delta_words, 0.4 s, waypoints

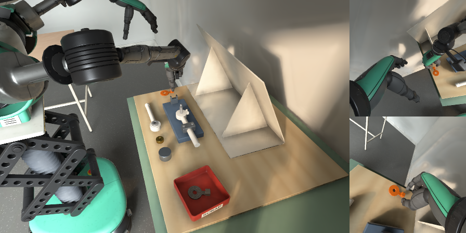R -36 484 730, 0 100 0, -18 0 98, 15, tips 15 26 124, 15 68 126, 6 44 74, -10 40 66, -21 39 60. L -140 272 766, 0 100 0, -89 0 -46, 96, tips 15 12 123, 21 -106 124, 4 -106 125, -13 -107 122, -28 -104 102. Camera 533, -3 67 74, 100 5 0

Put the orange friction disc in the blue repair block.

R down 22 away 1 tipnear 1 cw 3 close 1t500499500i500500500m500500500r500500500l500500500 L right 0
